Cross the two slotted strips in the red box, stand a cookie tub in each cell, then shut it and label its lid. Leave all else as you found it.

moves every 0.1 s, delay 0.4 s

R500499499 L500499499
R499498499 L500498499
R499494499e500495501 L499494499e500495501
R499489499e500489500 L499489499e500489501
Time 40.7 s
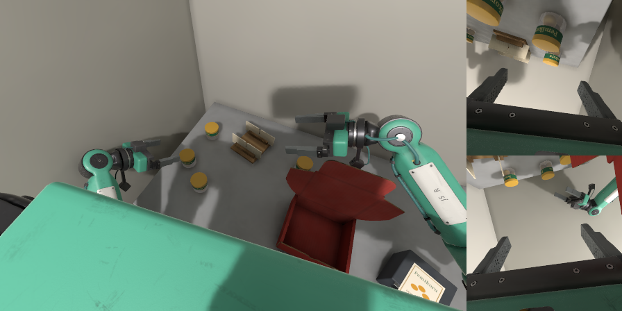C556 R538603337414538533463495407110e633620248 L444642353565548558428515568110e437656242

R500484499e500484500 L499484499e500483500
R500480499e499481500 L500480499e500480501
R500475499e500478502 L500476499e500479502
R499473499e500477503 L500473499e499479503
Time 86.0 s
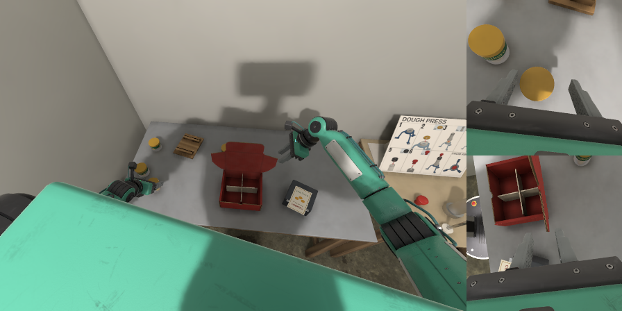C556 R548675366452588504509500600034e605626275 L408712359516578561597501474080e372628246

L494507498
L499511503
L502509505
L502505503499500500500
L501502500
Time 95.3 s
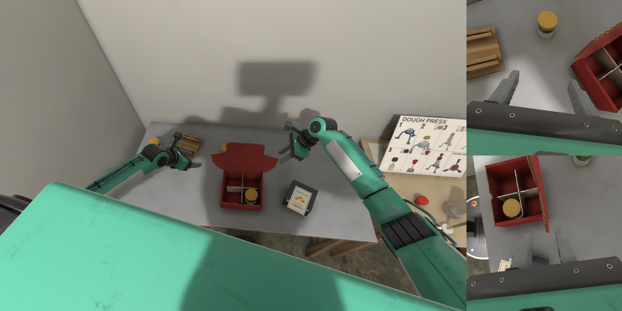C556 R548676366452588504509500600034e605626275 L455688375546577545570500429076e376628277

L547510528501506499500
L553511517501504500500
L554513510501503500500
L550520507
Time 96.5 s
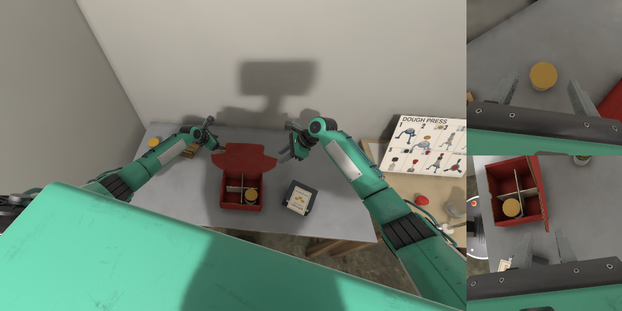C556 R548676366452587504509500600034e604626274 L485702406555574538557500418076e412636307

L501498499
L501498499
hold
hold
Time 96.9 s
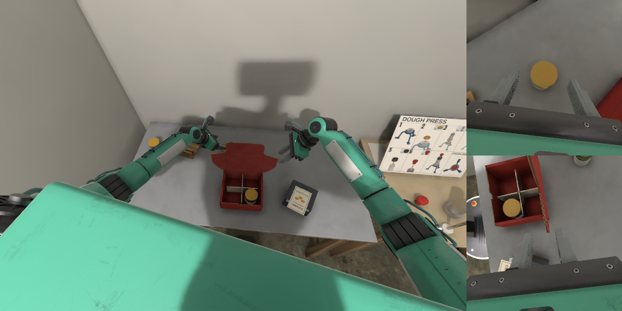C556 R548676366452588504509500600034e605626274 L485702406555574538557500418076e412636307

L509517502500500500504
L517534506
L519536506
L514525506
L508515503
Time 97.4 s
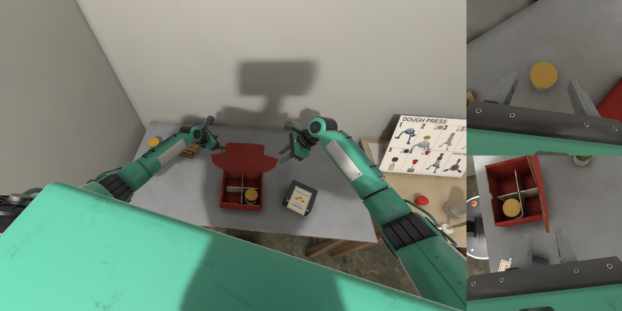C556 R548675366452588504509500600034e605626274 L486702407555574538557500418076e412636307

L504506500
hold
L500499499500500500500
hold
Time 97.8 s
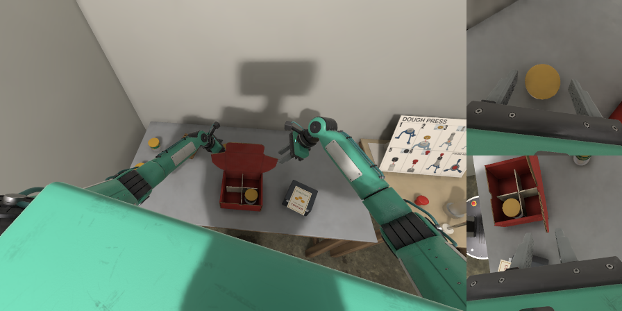C556 R548676366452588504509500600034e604626274 L491716409555574538557500418080e425637311

L500498499500500500496
L500498499
L500498499500500500496
hold
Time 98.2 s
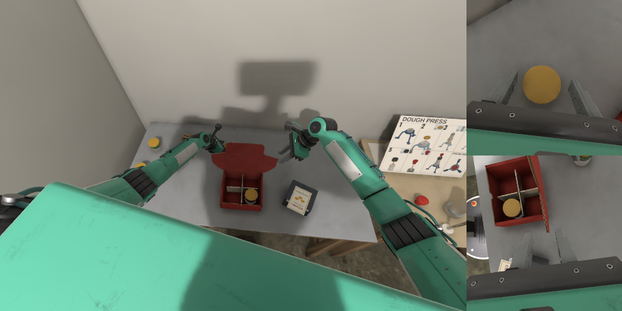C556 R548675366452588504509500600034e605626274 L493718410555574538557500418080e429637312

L500498498500500500496
hold
L500499499500500500496
hold
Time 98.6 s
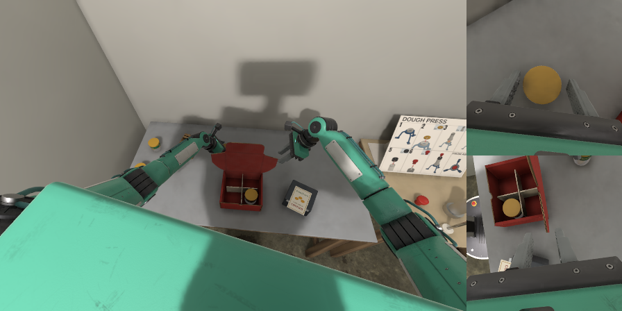C556 R548676366452588504509500600034e605626274 L493718410555574538557500418073e428637312

L500498499500500500496
hold
L500499498500500500496
hold
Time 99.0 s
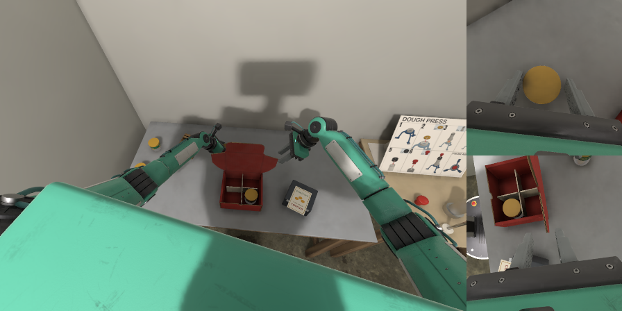C556 R548676366452588504509500600034e605626274 L493718410555574538557500418065e429637312

L500499498501500500496
hold
L500499499500500500500
L500499499
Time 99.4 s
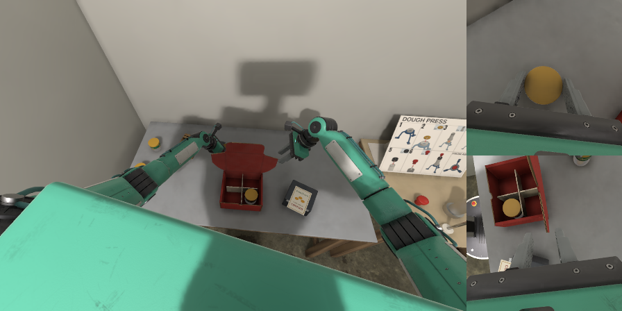C556 R548676366452588504509500600034e605626274 L493718410555574538557500418058e429637312

hold
hold
L494477496
L486458491
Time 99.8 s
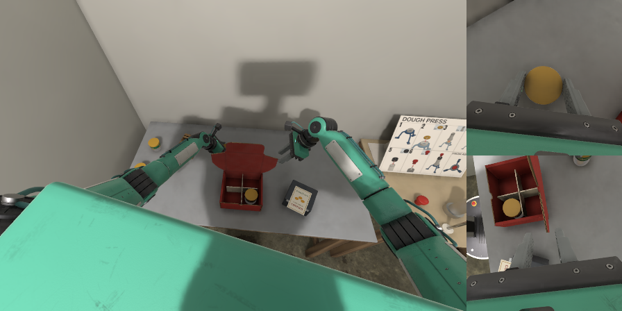C556 R548676366452588504509500600034e605626274 L493718410555574538557500418057e428637312

L472457482
L461470474500500500500
L454477470500499500500
L454479470
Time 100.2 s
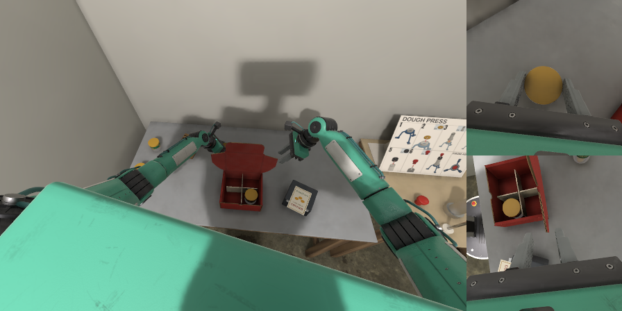C556 R548676366452587504509500600034e604626274 L491712409555574538557500418057e425637311

L455480468
L457480467500499499500
L462480462
L472480457500498500500
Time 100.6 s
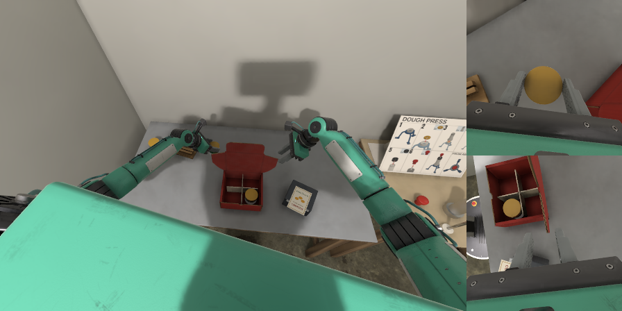C556 R548675366452588504509500600034e605626274 L475700399554575539558500418057e403635302

L490482452500497500500
L511486451500497500500
L530492457500497500500
L543497464500497500500e522527476
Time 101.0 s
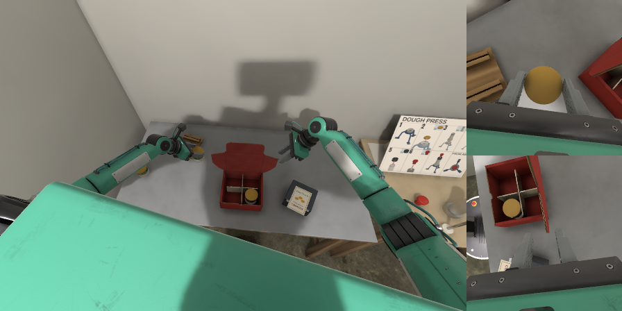C556 R548676366452588504509500600034e605626274 L458692384554574539559500419057e382629289

L551501470500497500500
L553503475
L554504480500498500500
L555505483500498500500
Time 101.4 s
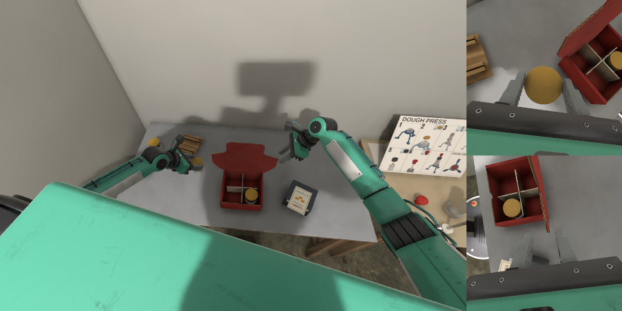C556 R548675366452588504509500600034e605626275 L465687366552574542562500422057e375627276

L557507487501498500500
L557508491
L557509494500499500500
L553508496500499500500
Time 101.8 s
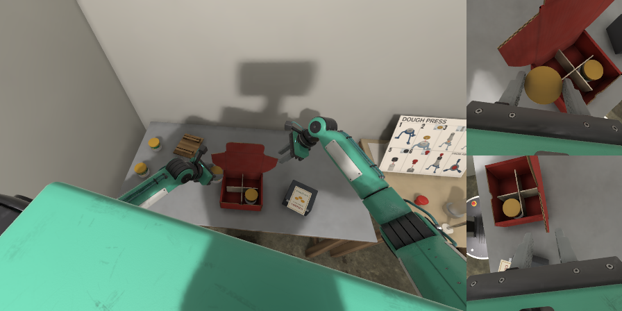C556 R548676366452588504509500600034e605626275 L486689356551574543565499424057e389641268

L533505497500499500500
L511501498
hold
hold
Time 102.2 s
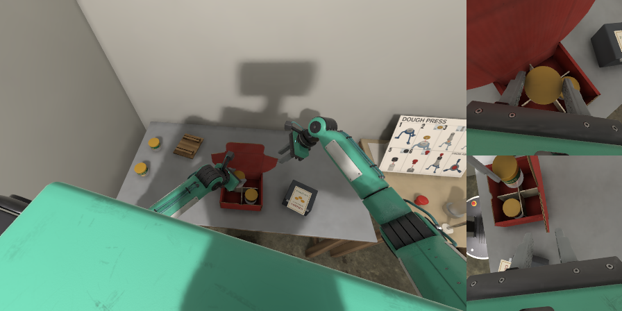C556 R548676366452588504509500600034e605626275 L510693353550574545566500425057e411651267

hold
hold
L511501511
L521503521
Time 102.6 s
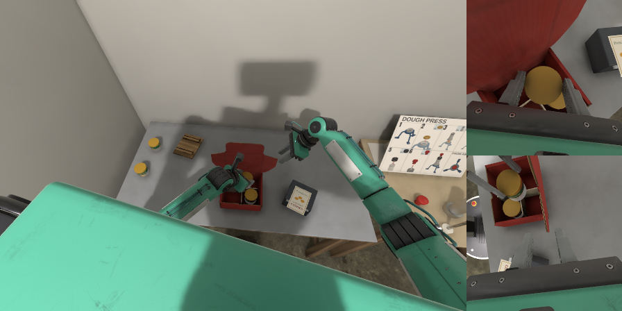C556 R548676366452587504509500600034e605626275 L516694353550574545567500426057e419653267

L521506520
L514511512
L506517505500499500500
L501522500
